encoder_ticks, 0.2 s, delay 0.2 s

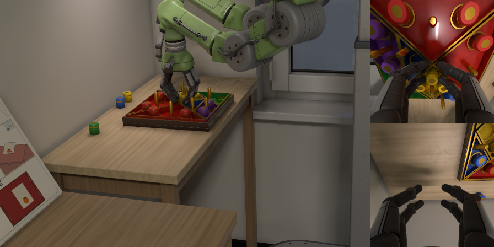R joints 7 4 44 73 125 143 27, 563 -254 854, 18 0 -98, 0 100 0, 38, tips 18 -27 147, 18 27 147, -18 26 146, -18 -27 146. L joints -31 -9 57 59 138 131 -15, 447 -49 786, 0 -10 -99, 100 1 0, 17, tips 18 16 146, 18 -16 146, -18 -19 147, -18 19 147. Torso joints 647. Base. Camera -202 1566 1340, 35 -87 -34, -94 -35 -6
2132,2088,2553,2874,3476,3672,2358,38,18,-27,147,18,27,147,-18,26,146,-18,-27,146,1693,1946,2698,2720,3613,3535,1883,17,18,16,146,18,-16,146,-18,-19,147,-18,19,147,647,0,0,2048

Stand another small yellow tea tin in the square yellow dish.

2132,2089,2553,2874,3476,3672,2358,38,18,-28,147,18,27,147,-18,26,146,-18,-27,146,1692,1946,2696,2720,3615,3532,1885,21,18,20,146,18,-20,146,-18,-6,141,-18,7,141,647,0,0,2048
